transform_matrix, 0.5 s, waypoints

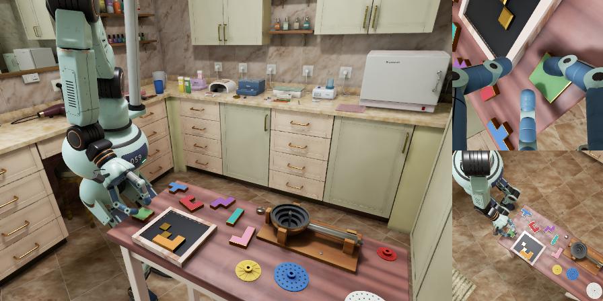R 311 -279 48, 69 -5 -72, -72 6 -69, 38, tips 0 -27 147, 23 14 146, -23 14 147. Base. Camera 798 -749 499, -38 82 -42, 91 40 -4
matrix: -0.076 -0.717 0.693 0.311 -0.997 0.057 -0.051 -0.279 -0.003 -0.695 -0.719 0.048; gripper: 0.038; thumb: 0.000 -0.027 0.147; index: 0.023 0.014 0.146; middle: -0.023 0.014 0.147
base: 0.000 0.000 0.000

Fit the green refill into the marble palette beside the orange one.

matrix: -0.076 -0.717 0.693 0.311 -0.997 0.057 -0.051 -0.279 -0.003 -0.695 -0.719 0.028; gripper: 0.064; thumb: 0.000 -0.040 0.147; index: 0.035 0.020 0.146; middle: -0.035 0.020 0.147
